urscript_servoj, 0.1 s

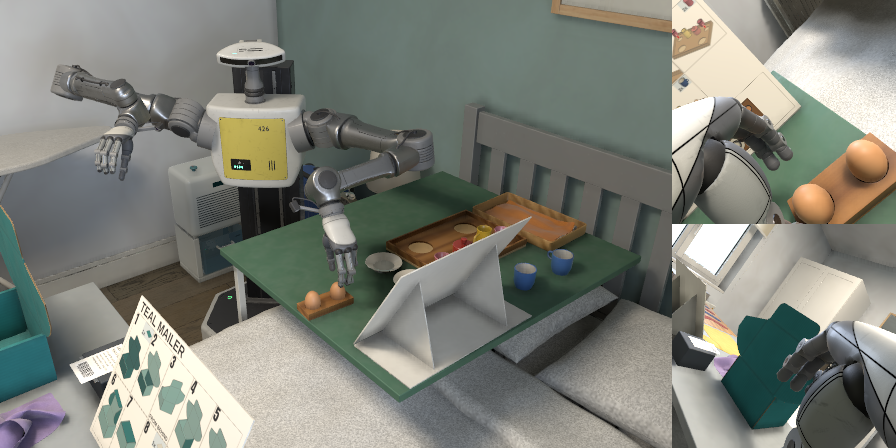R joints 144 109 -117 144 -128 61 -102, 497 -303 262, 58 -1 -81, 81 -2 58, 69, tips 12 8 134, 25 94 136, 7 93 135, -11 94 131. L joints 76 70 -74 111 55 -83 93, 699 329 87, 1 0 -100, -86 -52 0, 60, tips 12 -13 134, 26 -89 136, 7 -89 136, -11 -43 72. Torso joints 555. Base. Camera 2108 470 978, -88 -9 -47, -10 100 -1
servoj([2.5128, 1.8982, -2.0481, 2.5157, -2.2374, 1.0644, -1.7767]) # right
rq_move(85) # right
set_thumb([0.012, 0.008, 0.134]) # right
set_index([0.025, 0.094, 0.136]) # right
set_middle([0.007, 0.093, 0.135]) # right
set_ring([-0.011, 0.094, 0.131]) # right
servoj([1.3275, 1.2130, -1.2919, 1.9404, 0.9664, -1.4542, 1.6265]) # left
rq_move(107) # left
set_thumb([0.012, -0.013, 0.134]) # left
set_index([0.026, -0.089, 0.136]) # left
set_middle([0.007, -0.089, 0.136]) # left
set_ring([-0.011, -0.043, 0.072]) # left
set_torso([0.555])
set_base([0.000, 0.000, 0.0000])

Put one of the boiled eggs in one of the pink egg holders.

set_thumb([0.012, 0.009, 0.134]) # right
set_middle([0.007, 0.094, 0.136]) # right
servoj([1.3240, 1.2121, -1.2927, 1.9375, 0.9630, -1.4506, 1.6263]) # left
set_thumb([0.012, -0.012, 0.134]) # left
set_index([0.025, -0.089, 0.136]) # left
set_base([0.000, 0.000, -0.0002])
